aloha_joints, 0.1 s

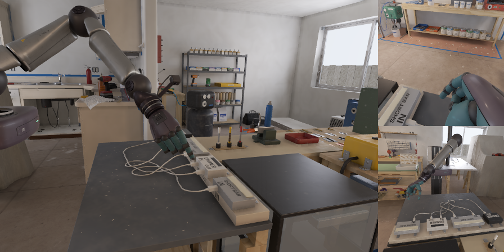R joints -25 57 -55 101 -135 -6 -119, 616 -227 170, 56 -3 -83, -4 -100 0, 34, tips 15 13 124, 15 80 125, 6 43 74, -10 40 66, -21 39 60. Torso joints 790. Base. Camera 449 -810 394, 27 93 -25, 96 -27 3
[-0.433, 0.989, -0.953, 1.762, -2.359, -0.108, -2.078, 0.35, 0.015, 0.013, 0.124, 0.015, 0.080, 0.125, 0.006, 0.043, 0.074, -0.010, 0.040, 0.066, -0.021, 0.039, 0.060, 0.790, 0.000, 0.000, 0.000]

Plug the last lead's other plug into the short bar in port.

done
